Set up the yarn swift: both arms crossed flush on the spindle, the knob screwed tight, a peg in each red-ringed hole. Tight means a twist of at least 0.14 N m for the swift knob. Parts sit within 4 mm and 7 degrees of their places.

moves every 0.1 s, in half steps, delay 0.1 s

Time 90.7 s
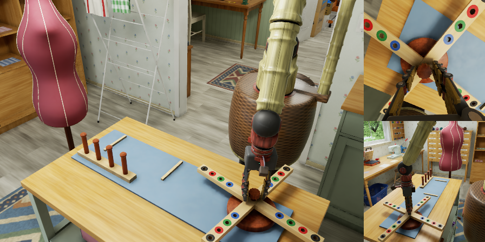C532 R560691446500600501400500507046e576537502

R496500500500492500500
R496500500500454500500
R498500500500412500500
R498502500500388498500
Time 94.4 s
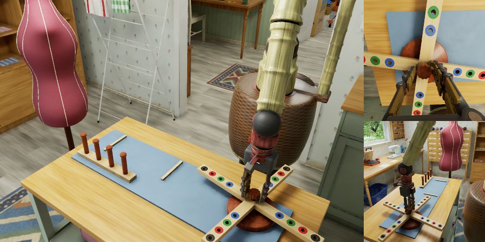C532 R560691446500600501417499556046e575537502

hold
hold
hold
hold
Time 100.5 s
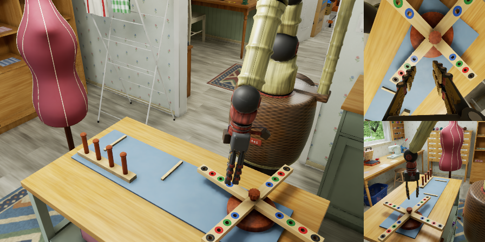C532 R538677456492600499500499400045e571527514

R385494551499482512500
R383492553499484512500
R383492551498484514500
R383492549500484514500
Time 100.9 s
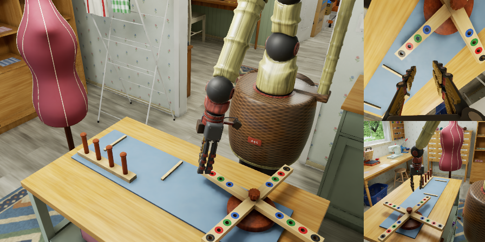C532 R516675466485599496512497401045e563526521

R383492549501484512500
R383492549499484512500
R383494551499484512500
R383494551498484514500
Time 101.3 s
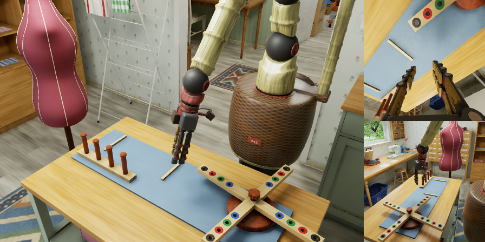C532 R493673476478597492523497403045e555526526

R383494549499484512500
R381494548499482512500
R380498546499484512500
R384506547499484512500
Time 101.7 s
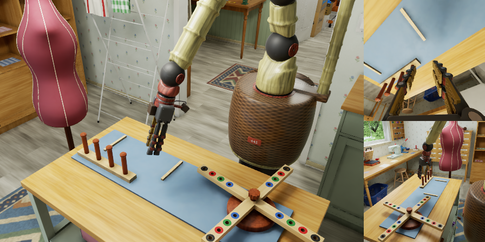C532 R471672486472595487535498406045e545528532

R393518538499486512500
R408530529501488512500
R434542512501490508500
R458546501499494506500
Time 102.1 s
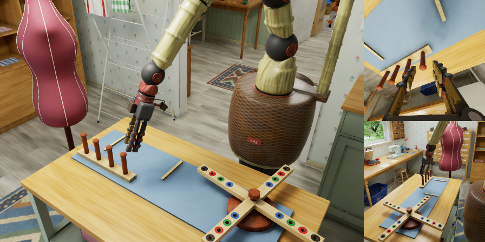C532 R451675493467593484544500410045e534534535

R474544495
R483538494
R487530494
R486524496
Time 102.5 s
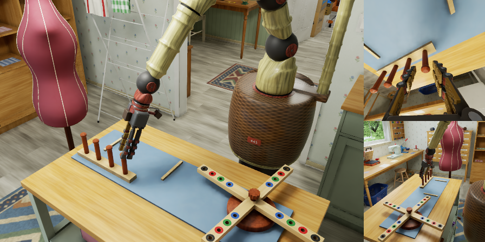C532 R447683492465592483545500411045e528540534

R490516499
hold
hold
hold
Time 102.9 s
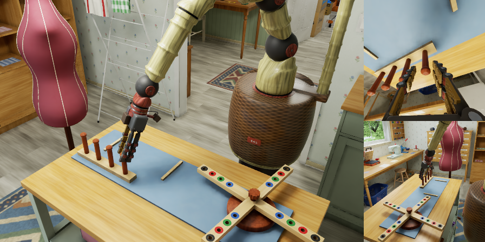C532 R446686491465592483545500411045e526543533

R496502502500500500469
hold
hold
hold
hold
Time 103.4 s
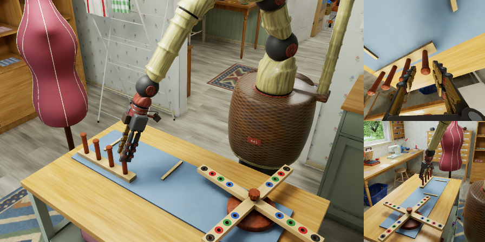C532 R446685491465592483545500411045e526543533

hold
hold
hold
hold
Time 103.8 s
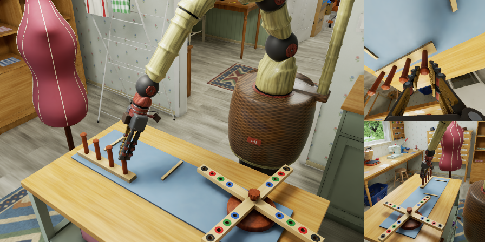C532 R446685491465592483545500411024e526543533

hold
hold
hold
R496472500
R502440498500498498500
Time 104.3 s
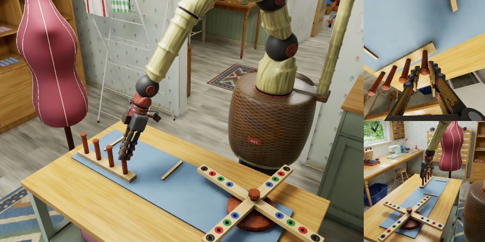C532 R446685491465592483545500411023e526543533

R524422485500490500500
R554432470500484498500
R580452455500480498500
R591468448500478498500
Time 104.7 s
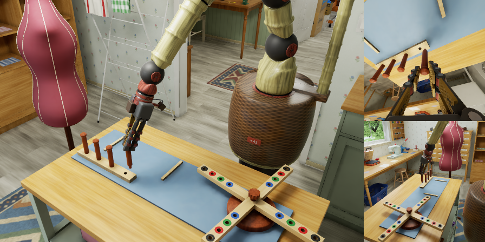C532 R453671488466592480551500414023e534533535

R597486445500478498500
R597490443500478500500
R599494443500478498500
R601494446500478498500
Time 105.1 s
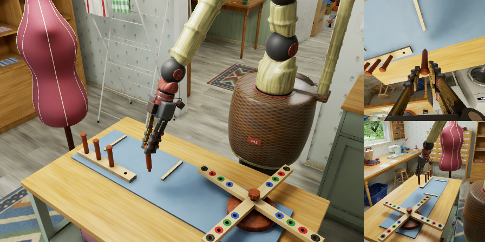C532 R474667476469592476564501423023e546526533

R599496445500478498500
R599496445498478498500
R599496443498478498500
R599494445500478498500
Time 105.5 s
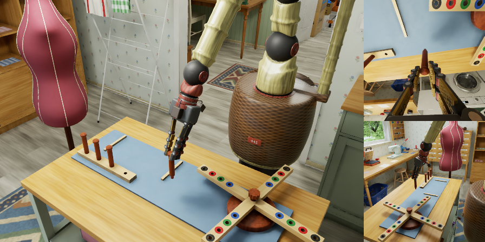C532 R495665466473592472574501433023e557522531

R599494443500478498500
R599494443498478498500
R599494443498478498500
R599494445498478498500
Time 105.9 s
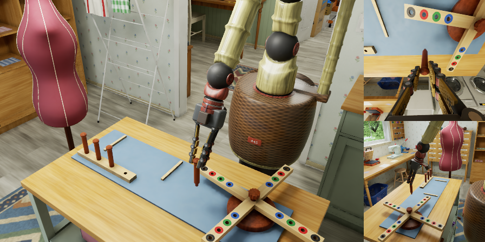C532 R516664454477592468583502445023e566520529

R599494443498478498500
R599494443498478498500
R600494441500478498500
R599494443500478498500
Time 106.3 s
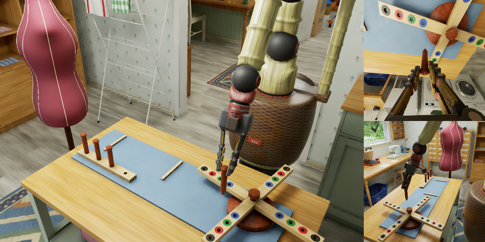C532 R537662443482592465591502458023e575518526

R599494443498478498500
R601492444498476498500
R602492442498478496500
R602492442498478496500
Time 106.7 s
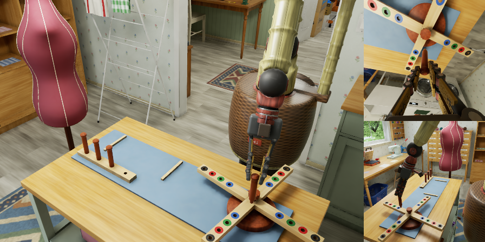C532 R558661432487592463596502472023e582517523

R600494441498478498500
R599496443500476498500
R597498445500478498500
R591502448498480498500
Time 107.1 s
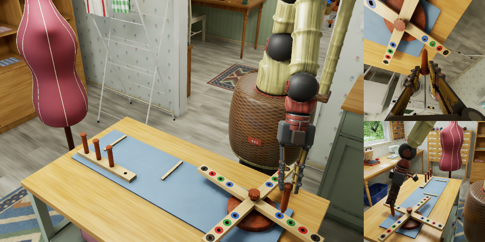C532 R579659421493592462599502487023e589518518

R565514461498486498500
R539524476498490498500
R516522488
R503512494
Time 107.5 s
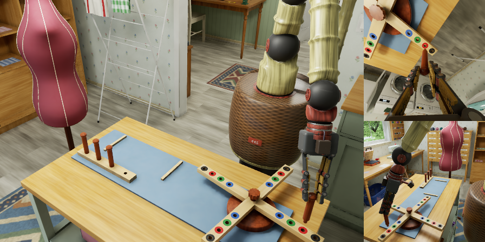C532 R592662415497592461600502495023e594521513

R496502498500498498500
hold
hold
hold
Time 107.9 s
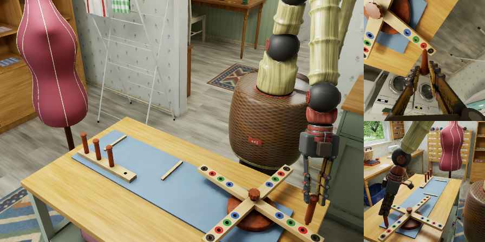C532 R592663414498592461600501496023e594522512

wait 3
R494504499
R494508501500500500500
R494512501
R494512501500500502500
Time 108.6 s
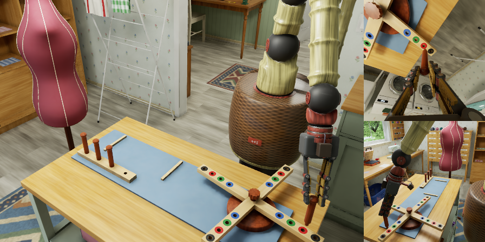C532 R592664414497592461600501496023e594522511

R494512501
R494512501
R492512501498500500500
R492512503
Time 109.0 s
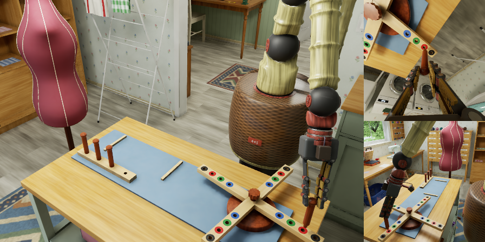C532 R592666415496592461600502496023e594523510

R494512503500500502500
R494512501
R494512499
R492512499
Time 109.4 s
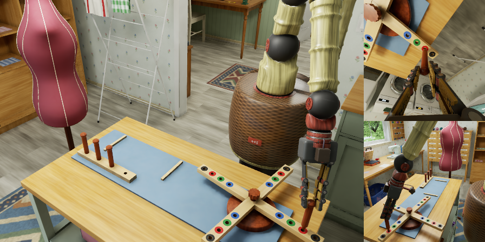C532 R592669415495592460600504496023e595524509

R492512499
R494512499
R494512499
R494512499
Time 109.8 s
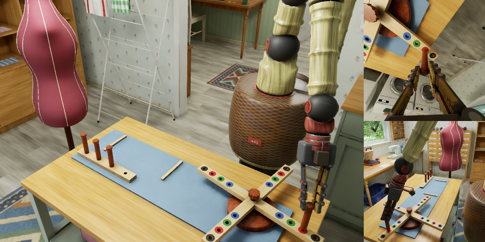C532 R592671415495592460600504496023e595525508

R494512499
R494512499
R494508499
hold
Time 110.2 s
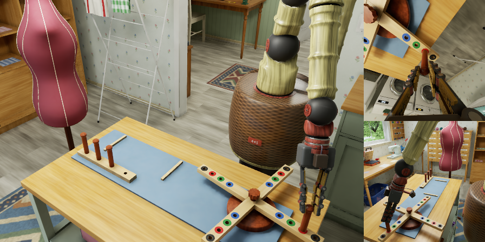C532 R592674415495592460600504496023e595527506

hold
hold
R494500497500500500523
hold
hold
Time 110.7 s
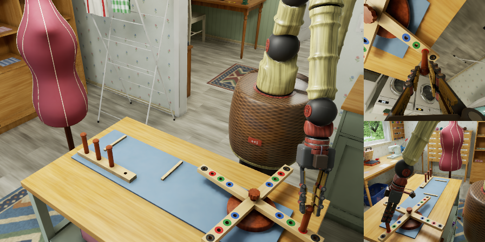C532 R592674415494591460600504496023e595527506

R494498499500498498500
hold
hold
hold
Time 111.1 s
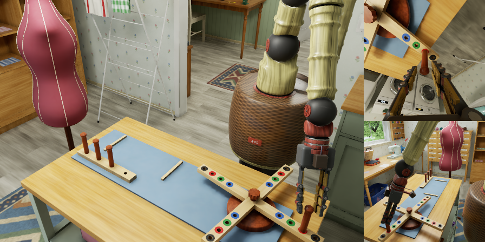C532 R592674415495591460600504496046e594527506

hold
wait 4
R492500497
hold
hold
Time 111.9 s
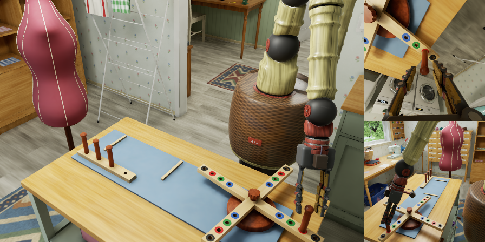C532 R592674415495591460600504496046e594527506

R492498499
hold
hold
R494466499
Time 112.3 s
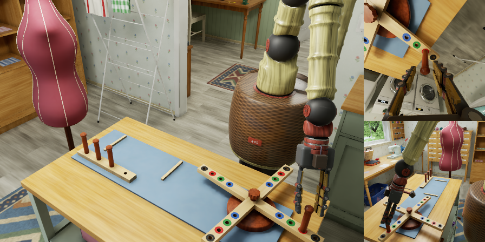C532 R591674415495591460600504496046e594527506

R488436503500504498500
R456426517500510498500
R421446541502516498500
R395470554502520496500
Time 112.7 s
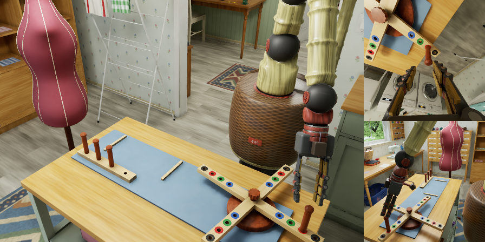C532 R587663418493591460600504492046e594521512

R387488557504522496500
R383502557504522496500
R383506557504522498500
R384508561502524498500
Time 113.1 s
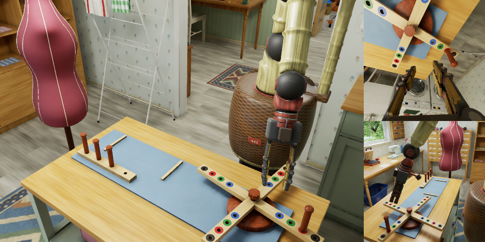C532 R566661429490592463597501477046e586517520

R384508563502524498500
R384508563502522498500
R382510563504520498500
R382510563504520498500
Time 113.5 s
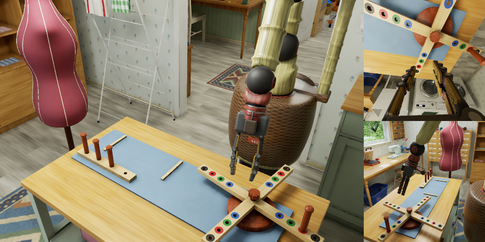C532 R544662441486593465592500461046e579517524

R382510565504520500500
R384510565504520500500
R384510565504520498500
R384510563502522498500
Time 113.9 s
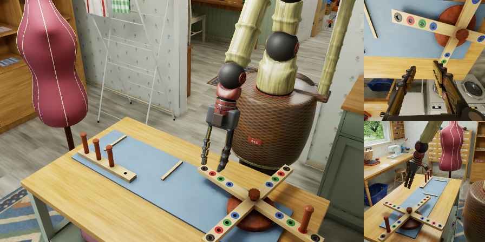C532 R523663453482594469586499449046e570518528

R384512563502522498500
R386512563504522498500
R386512565504522498500
R386510563504524500500
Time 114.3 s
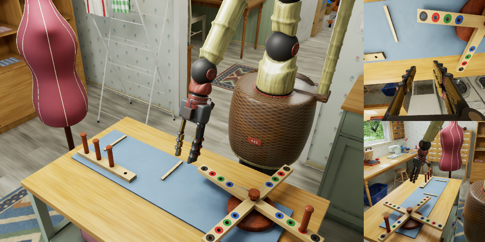C532 R501664465480594473577498437046e561520531

R386512563504524500500
R386510563502522500500
R386512563502522498500
R388510563504522498500
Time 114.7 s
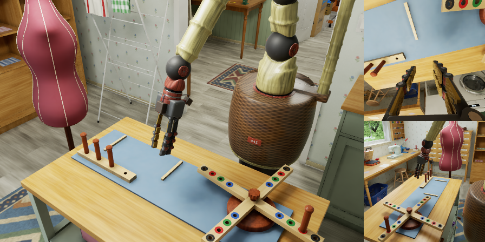C532 R479666477478595477567498426046e550524533

R388512561504524498500
R388512561504524500500
R388512561502522500500
R388518559502522498500
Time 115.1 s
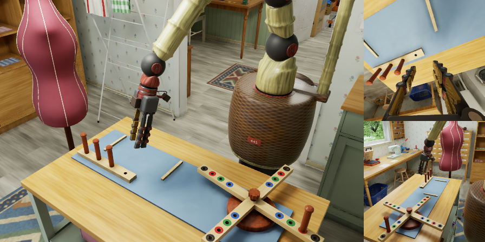C532 R457667490476596483554499416046e538529536

R391524556502522498500
R402536547504520498500
R417542535504518500500
R444550517502514500500
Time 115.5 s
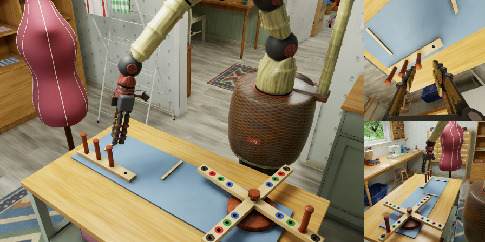C532 R437672500476596488542499409046e525537538

R463552506
R480548498500504502500
R486540496
R489530495
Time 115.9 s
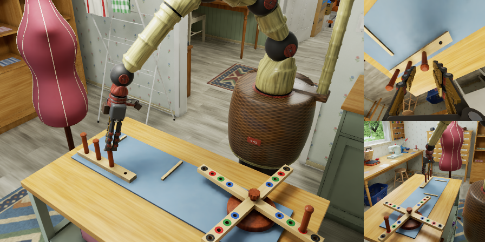C532 R431681502475596489537499407046e517546537

R492526497
R494516497
hold
hold
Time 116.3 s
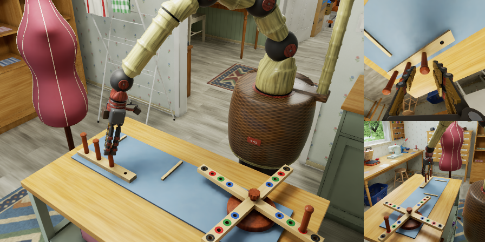C532 R430685501475596489537499407046e515549536

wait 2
R496504500
R496506500
hold
R498504500
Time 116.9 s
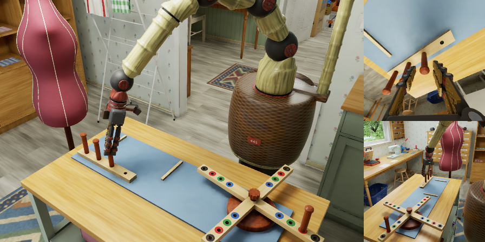C532 R430686501475596489537499407046e515549536

hold
hold
hold
R496504500500500500468
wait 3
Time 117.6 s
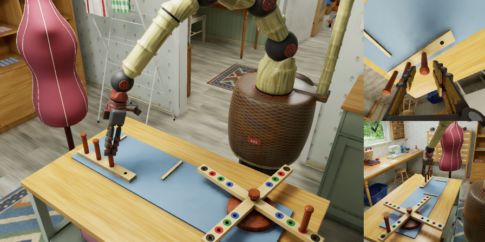C532 R430686501475596489537499407045e515550536

hold
hold
hold
hold
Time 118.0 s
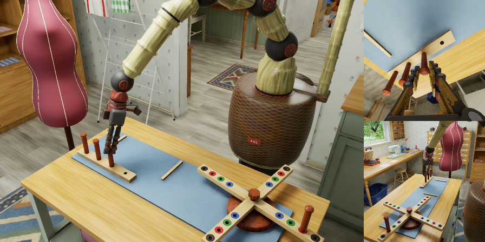C532 R430686501475596489537499407024e515550536

hold
hold
R496472500
R500442498500498500500
R523422493500492500500
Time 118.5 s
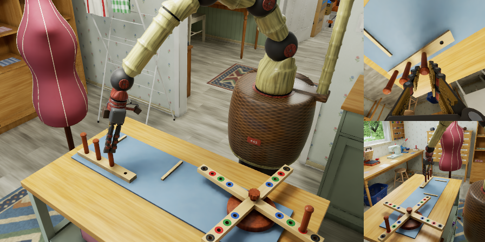C532 R430680501474596489537499407024e518546537

R556430486502488498500
R581446477502484498500
R594464473500484498500
R602482472500484498500
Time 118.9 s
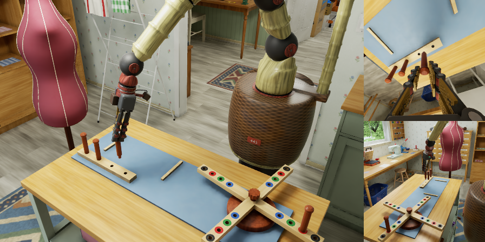C532 R443669498475596488545500411024e526536538

R604486472500484498500
R606488472500482498500
R606490472498482498500
R606490472500484498500
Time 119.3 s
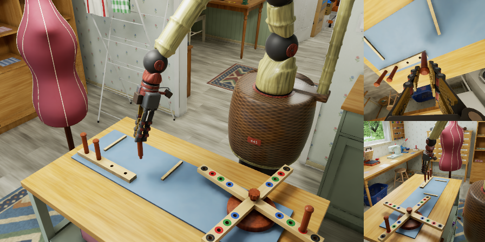C532 R464665493476596485555500416024e540527538

R606490470500484498500
R606490470500482496500
R606492470498482496500
R606490472498484498500
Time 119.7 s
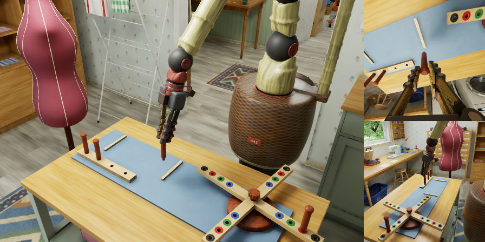C532 R486663487479596482564500423024e553520538

R606490472500484498500
R606490472500482498500
R606494470500482498500
R602496472498484498500
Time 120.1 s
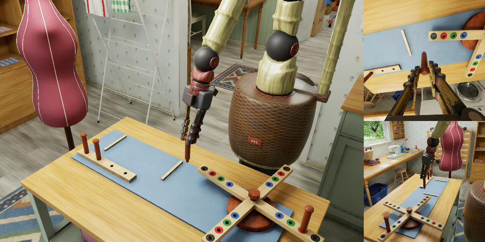C532 R509660482480596480573501431024e565515540

R594500475498484496500
R567512482498488496500
R540522489500492498500
R515522494
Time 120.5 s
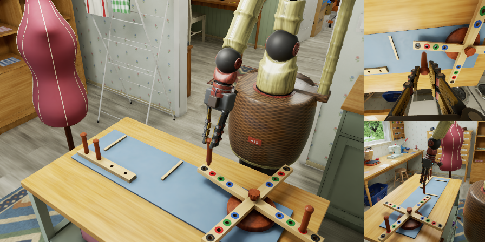C532 R526661478483596478579500438024e574512541

R504512496
hold
R496502502
hold
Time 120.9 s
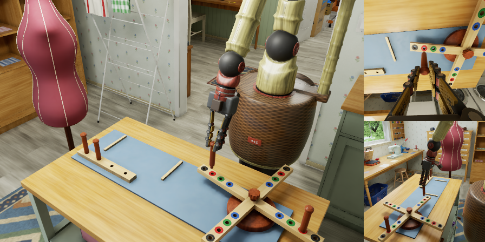C532 R528663477483596478579500439024e574513539

hold
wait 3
R494500503
hold
hold
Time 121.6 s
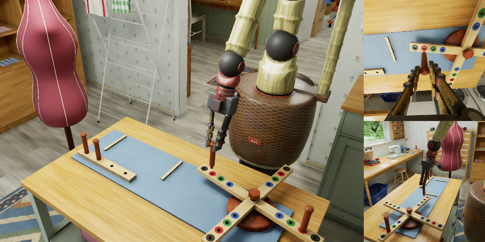C532 R528663477483596478579500439024e574513539

hold
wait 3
R496504502
R496508502
R498512504
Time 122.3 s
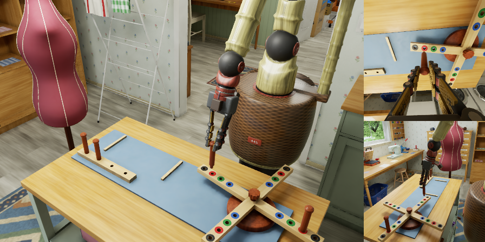C532 R528663477483596478579500439024e574513539

R498514504
R498514504
R496514502
R496514502
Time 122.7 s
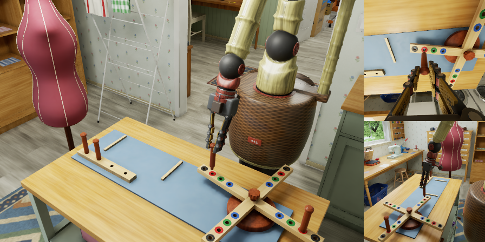C532 R528666477483596478579500439024e573514538

R498514504
R498512504
R498512504
R496514504
